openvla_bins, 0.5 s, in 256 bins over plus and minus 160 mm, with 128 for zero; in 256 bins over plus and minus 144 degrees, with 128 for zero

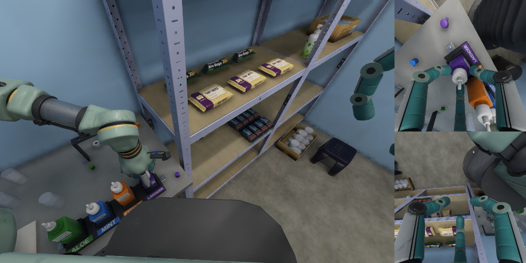R 227 -6 174, 0 65 76, -100 4 -3, 45, tips 0 -31 147, 26 15 146, -26 15 146. L -177 146 526, 0 65 76, 53 64 -55, 41, tips 0 29 146, 24 -14 146, -25 -14 147. Base. Camera 1443, 0 -65 -76

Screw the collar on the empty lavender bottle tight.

128 128 128 128 128 128 81 128 128 128 128 128 128 128 128 128 128 127 128 128 94 88 74 128 128 128 128 128 128 128 128 128 128 128 128
